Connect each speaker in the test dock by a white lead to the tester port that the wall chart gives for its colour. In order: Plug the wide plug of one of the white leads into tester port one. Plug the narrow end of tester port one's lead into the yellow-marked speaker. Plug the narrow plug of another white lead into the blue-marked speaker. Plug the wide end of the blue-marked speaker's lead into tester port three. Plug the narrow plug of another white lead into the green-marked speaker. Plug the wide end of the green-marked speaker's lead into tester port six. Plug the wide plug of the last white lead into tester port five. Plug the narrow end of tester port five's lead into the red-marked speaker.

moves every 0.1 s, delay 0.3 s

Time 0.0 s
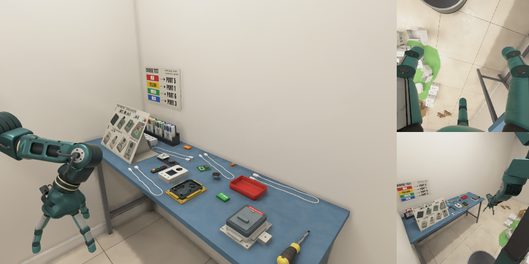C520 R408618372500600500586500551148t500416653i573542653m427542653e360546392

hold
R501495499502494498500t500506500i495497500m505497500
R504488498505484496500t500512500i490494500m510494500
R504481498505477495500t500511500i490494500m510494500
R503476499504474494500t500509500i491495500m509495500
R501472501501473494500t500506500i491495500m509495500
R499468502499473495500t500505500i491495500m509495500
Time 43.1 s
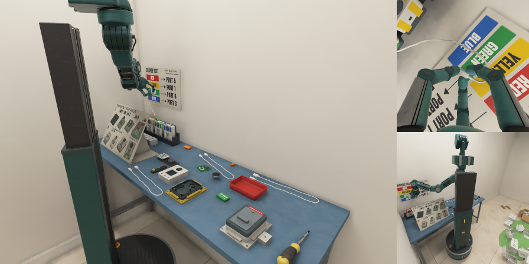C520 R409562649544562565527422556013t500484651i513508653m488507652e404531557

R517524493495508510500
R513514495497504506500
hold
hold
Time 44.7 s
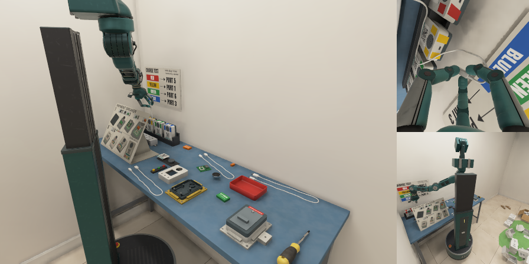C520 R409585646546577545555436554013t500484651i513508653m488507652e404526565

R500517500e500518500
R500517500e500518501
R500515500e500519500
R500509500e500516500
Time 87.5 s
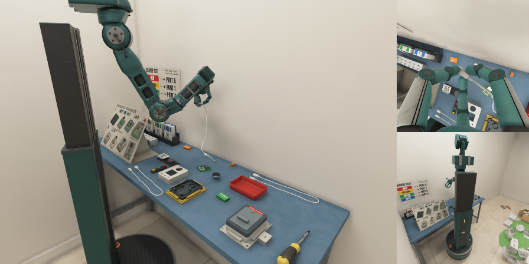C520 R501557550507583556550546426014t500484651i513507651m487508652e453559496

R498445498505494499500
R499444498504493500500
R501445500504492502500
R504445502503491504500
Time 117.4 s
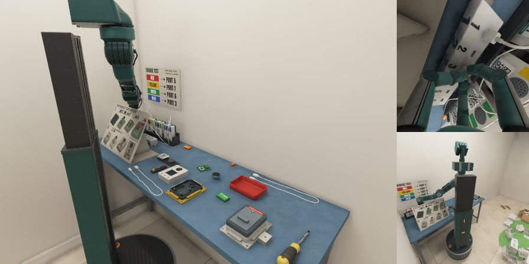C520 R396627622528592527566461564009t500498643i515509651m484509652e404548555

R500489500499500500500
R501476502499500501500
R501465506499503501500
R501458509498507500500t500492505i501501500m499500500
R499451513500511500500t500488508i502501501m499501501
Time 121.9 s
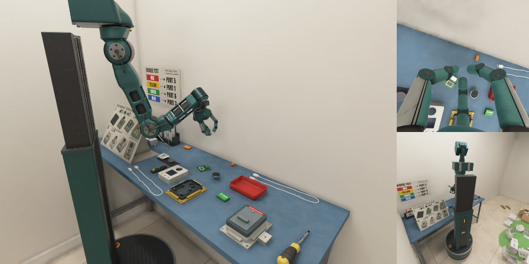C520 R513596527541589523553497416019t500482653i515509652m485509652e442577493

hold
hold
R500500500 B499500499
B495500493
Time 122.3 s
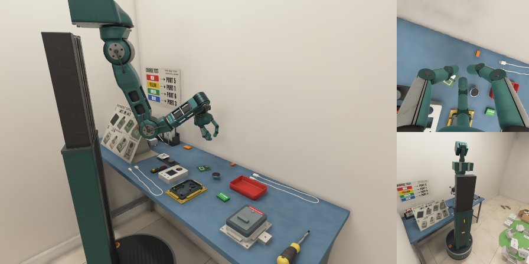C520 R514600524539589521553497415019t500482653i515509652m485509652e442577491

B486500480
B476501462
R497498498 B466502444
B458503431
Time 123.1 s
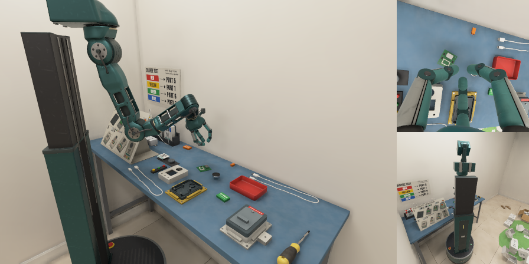C520 R503600502542589515540497408019t500482653i515509652m485509652e429577483

B447506422
B451505430
B456505440
R502501501 B465504452
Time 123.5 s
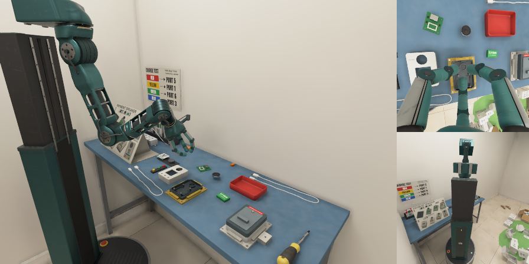C520 R481600472544589505518497402019t500482653i515509652m485509652e406577471

B474503467
R503501501 B484503483
B495502493
R503501501 B508502491
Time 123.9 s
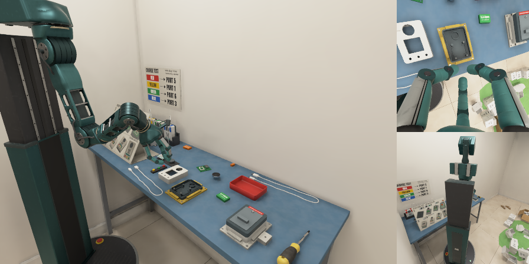C520 R461599454545589497500497400019t500482653i515509652m485509652e385577465

B520502477
B532501459
R503502497 B542500441
B551499430
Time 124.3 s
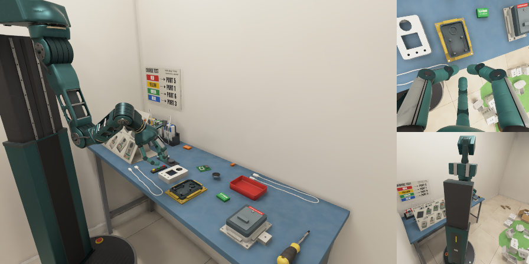C520 R460599452545589496498497400019t500482653i515509652m485509652e382577464

B557497422
R501501498 B562496416
B564495415
B562495418
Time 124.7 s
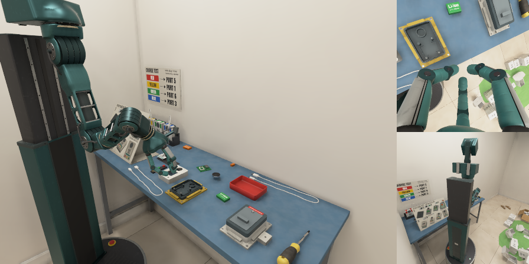C520 R473600428544589489483497401019t500482653i515509652m485509652e395577454

B559495422
B554496430
B546496441
B536497453
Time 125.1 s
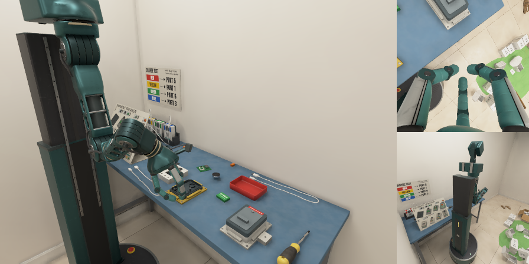C520 R482600390540590480461497408019t500482653i515509652m485509652e412577433

B525498468
R499498503 B512498485
R499498504 B504498499
B503498512
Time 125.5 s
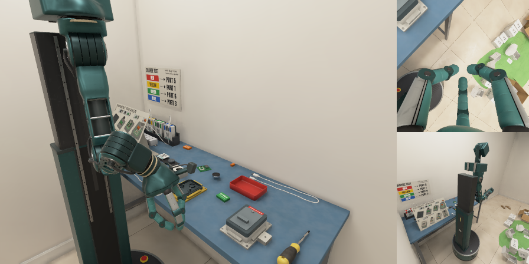C520 R483600362536590474447497415019t500482653i515509652m485509652e422577415

B506499521
B508499530
R503502498 B511499538
B514499546
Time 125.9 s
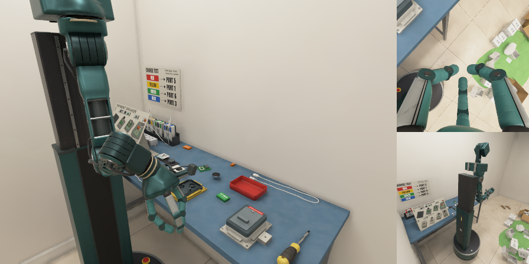C520 R484599362537589474447497415019t500482653i515509652m485509652e424577412

R501500501 B516499554
B518500561
B520500567
B522500573
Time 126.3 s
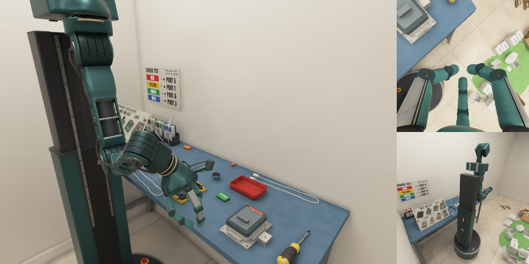C520 R498600368539589478457497410019t500482653i515509652m485509652e430577412

R501500500500499500500 B524500580
B525501585
B526501589
B526501591
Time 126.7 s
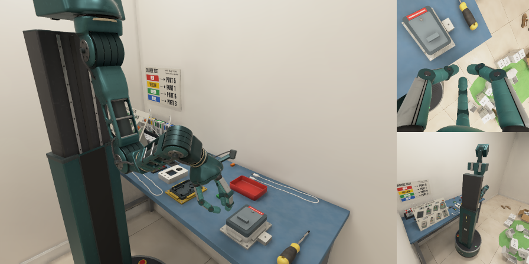C520 R517600383542589486475497403019t500482653i515509652m485509652e443577413

R500500501 B526502591
B527502593
B527502590
B526502588
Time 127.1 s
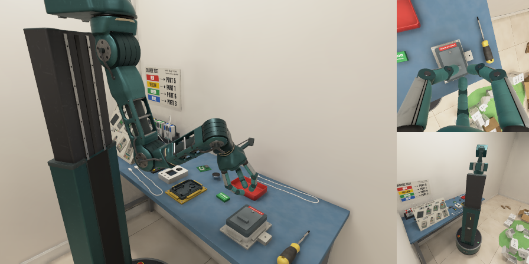C520 R538600406545589497499497400019t500482653i515509652m485509652e458577417

B525502585
B523502580
B522502574
B521502568
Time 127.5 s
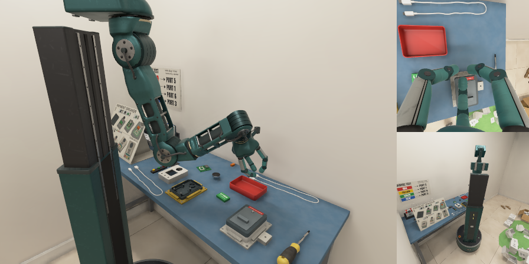C520 R552600435544589508524497403019t500482653i515509652m485509652e472577426

B519501561
B516501552
R500500499 B513501544
B511501536
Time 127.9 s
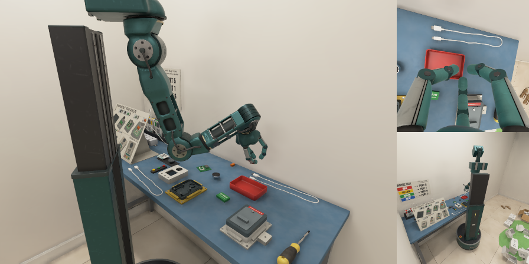C520 R558600461542589517543497410019t500482653i515509652m485509652e482577436

B508501526
B505501516
R500500498500501500500 B503501507
hold
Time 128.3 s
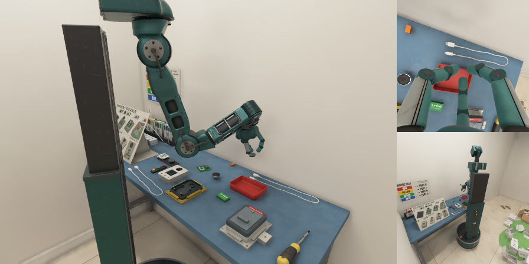C520 R559600476539589522554497416019t500482653i515509652m485509652e487577443

hold
hold
hold
R500500501
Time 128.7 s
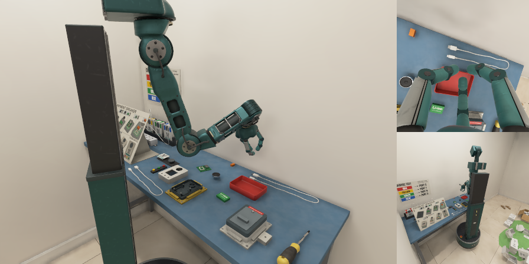C520 R559600479539589522555497417019t500482653i515509652m485509652e488577445

hold
hold
R503513503497497503500 B500500500
R505527507494494506500
R506538508492491508500
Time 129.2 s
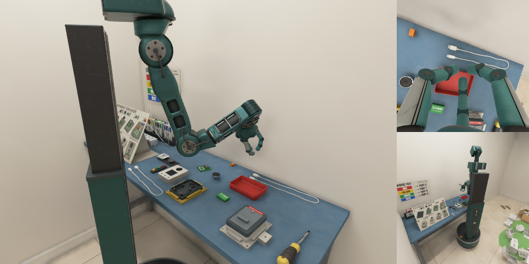C520 R559600479539589522555497417019t500482653i515509652m485509652e488577445

R506542508492490509500
R505543507491489511500
R504541506490488512500
R504534505490487512500
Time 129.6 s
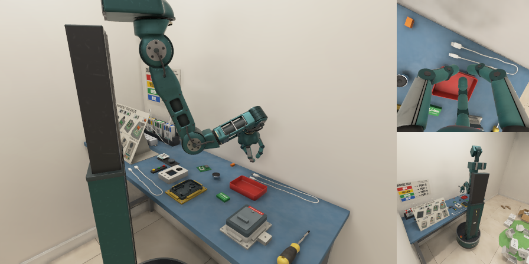C520 R561612481529594517563495423019t500482653i515509652m485509652e492576447

R502526504490488512500
R500514503494492508500
R499505501
R499500500500500500500
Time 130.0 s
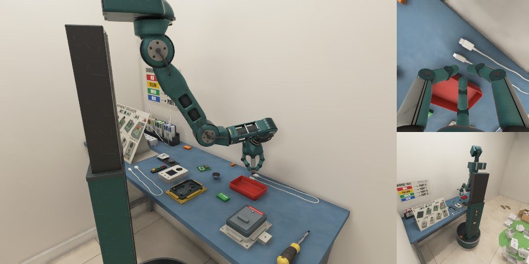C520 R562629484509599507577497436019t500482653i515509652m485509652e505570452

hold
R500501501
R502509506
R504516511
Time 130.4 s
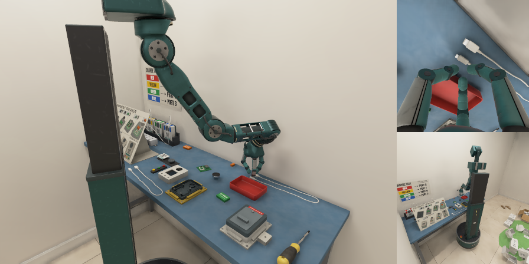C520 R562631484504600503580498440019t500482653i515509652m485509652e510566454

R503515508
R501510503
R500507500
R500506499
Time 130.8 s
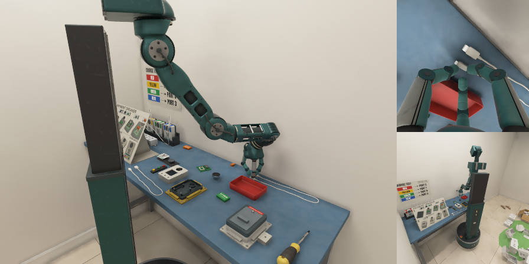C520 R563636487504600503580499440019t500482653i515509652m485509652e512565456

R500505499
R500505500
hold
hold
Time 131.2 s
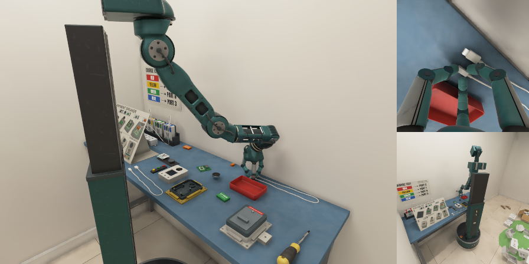C520 R563638487504600503580499440019t500482653i515509652m485509652e514563457

hold
Ri496498500m504498500
hold
Ri496497500m504498500
Rm499500500
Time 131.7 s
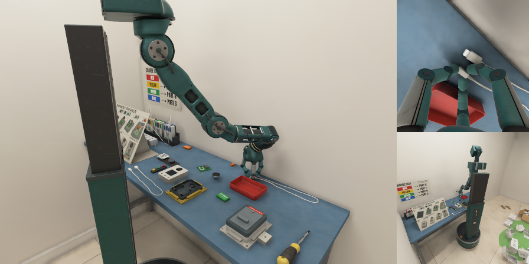C520 R563639487504600504580499440019t500482652i515509652m485509652e514563457

Rt500503499i496498498m504497498
Rm505497497
R501502499
R501499498
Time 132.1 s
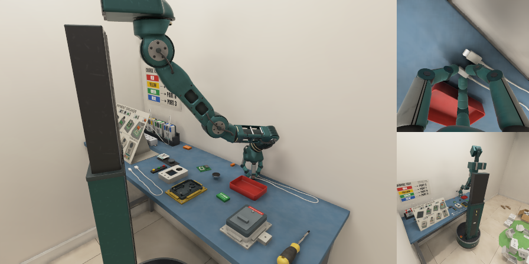C520 R563639487504600504580499440016t500482652i513507653m486508653e514563457

R501495499i496498498
R500492499
R500492500
hold
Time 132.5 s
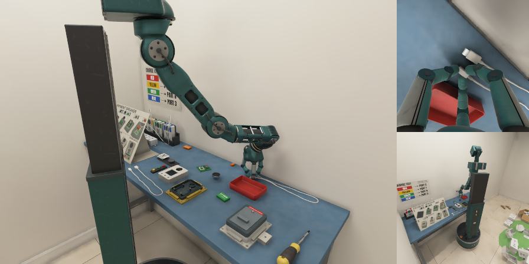C520 R563638487504600503580499440014t500484652i512507653m487507652e514563456

hold
R500500500
hold
R500498500
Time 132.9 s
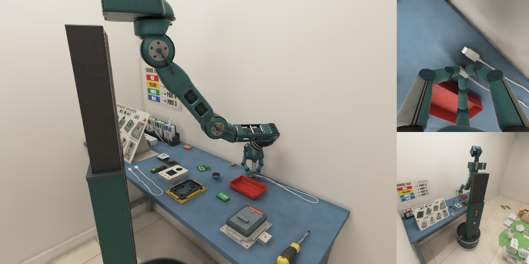C520 R563636487504600503580498440013t500485651i512507653m487507652e513564456

R500491500e499492500
R499482500e499484500
R500476500e499479500
R499476500e498480500
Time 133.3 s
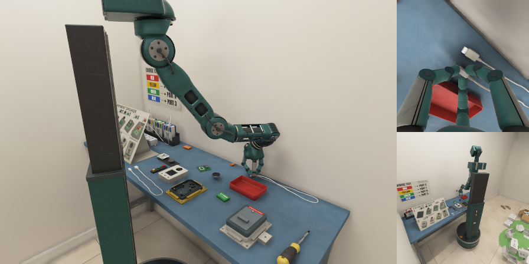C520 R563635487504600503580498440013t500485651i512507653m487507652e513564456

R500477500e499480500
R500483500e500480500
R501491500e501483501
Re501491501
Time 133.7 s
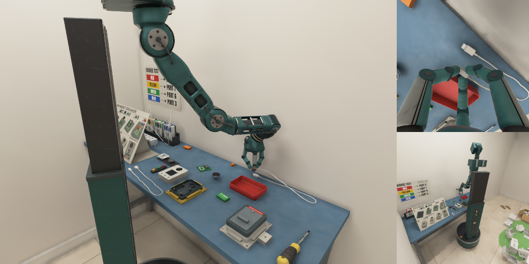C520 R563625487505600503580498440013t500485651i512507653m487507652e512557456

hold
hold
hold
R498485499504505497500
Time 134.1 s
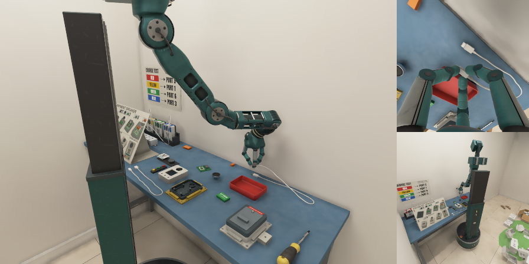C520 R563622487504600503580498440013t500485651i512507653m487507652e513550456

R497468498508509494500
R495455496513513492500
R494448496516515491500
R495443496517515492500
R498440498516513494500
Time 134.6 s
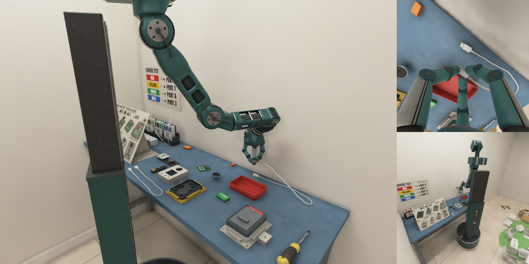C520 R563615487509599508576499435013t500485651i512507653m487507652e507554453

R501440500515511496500
R503440501515510497500
R504440501514508498500
R504438501514507500500
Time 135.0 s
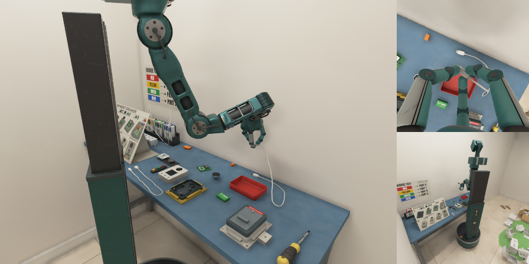C520 R561592486524593527561508421013t500485651i512507653m487507652e496560447

R504438501513505501500
R503439501511504502500
R502440502509503503500
R501440503508502504500
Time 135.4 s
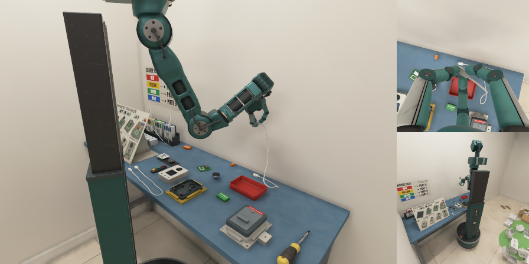C520 R563566487531585542551523417013t500485651i512507653m487507652e500559444

R501440505506502506500
R501440507504502507500
R503440510503502507500
R505442513502503507500
